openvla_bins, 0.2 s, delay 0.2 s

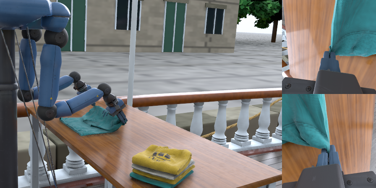R -96 147 1954, 45 76 47, 72 -62 31, 6. L -321 63 2314, 46 76 46, -72 62 -31, 2. Base. Camera 612, 6 -98 -20

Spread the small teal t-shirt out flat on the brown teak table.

128 128 128 128 128 128 20 128 128 128 128 128 128 0 128 128 128
